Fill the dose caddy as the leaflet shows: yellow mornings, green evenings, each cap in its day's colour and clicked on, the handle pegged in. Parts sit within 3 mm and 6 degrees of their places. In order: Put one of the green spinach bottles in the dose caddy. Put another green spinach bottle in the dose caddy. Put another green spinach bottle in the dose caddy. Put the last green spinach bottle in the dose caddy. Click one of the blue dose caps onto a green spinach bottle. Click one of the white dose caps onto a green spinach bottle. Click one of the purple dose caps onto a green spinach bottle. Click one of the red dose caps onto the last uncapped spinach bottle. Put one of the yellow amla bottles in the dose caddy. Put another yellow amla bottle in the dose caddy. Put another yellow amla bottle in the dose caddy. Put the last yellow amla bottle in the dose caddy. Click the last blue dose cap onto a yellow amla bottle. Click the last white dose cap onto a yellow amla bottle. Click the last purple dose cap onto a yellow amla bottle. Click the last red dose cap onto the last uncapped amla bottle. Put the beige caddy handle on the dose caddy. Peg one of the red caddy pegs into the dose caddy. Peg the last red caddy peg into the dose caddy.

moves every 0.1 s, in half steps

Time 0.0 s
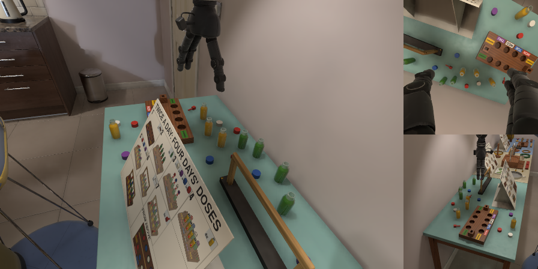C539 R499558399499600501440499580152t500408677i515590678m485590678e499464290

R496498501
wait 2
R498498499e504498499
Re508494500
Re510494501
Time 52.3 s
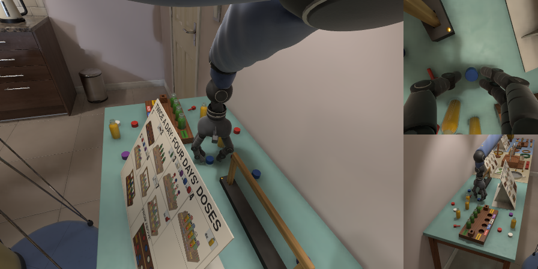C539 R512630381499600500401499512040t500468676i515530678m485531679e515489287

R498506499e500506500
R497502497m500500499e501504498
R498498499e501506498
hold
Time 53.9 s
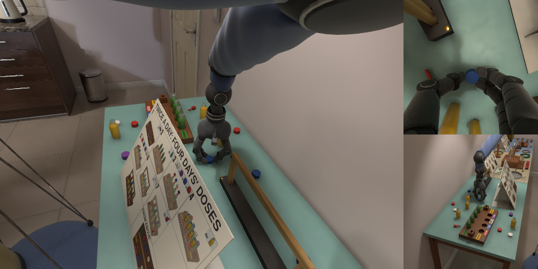C539 R512631382499600501401499512018t500479675i515520677m485519677e515489287

R482448537
R472436561
R465434578e502472565
R463438586e499468576
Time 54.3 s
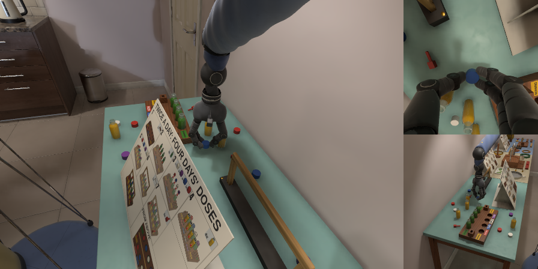C539 R507619393500600501401499512018t500479676i515520677m485519677e515484296

R463446587
R461450587
R459452588
R456454590e490480588
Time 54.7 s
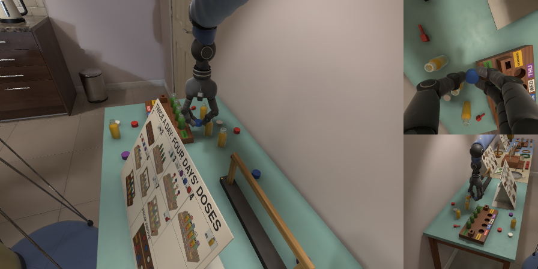C539 R499608412499600501401499513018t500479675i515520677m485519677e514479313

R454458589
R452460591
R448470588
R446474589e476494591
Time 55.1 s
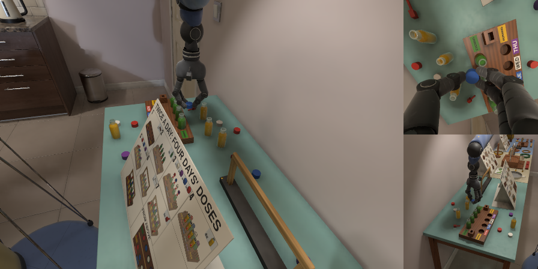C539 R489601431499600501401499512018t500479675i515520677m485519677e510475332

R444484589e475498591
R444494587e467494595
R452508574e465484588
R462520558e472496567
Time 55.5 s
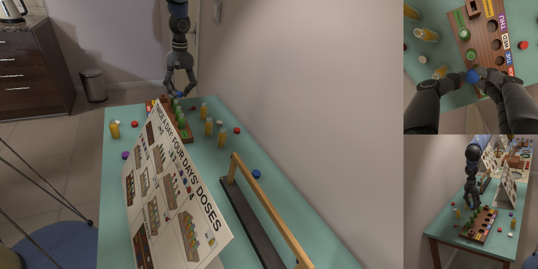C539 R478600449499600500401499512018t500479675i515520677m485519678e503472352

R477522533e483510543
R489520512e496520515
R497510503e498512506
Re499510504
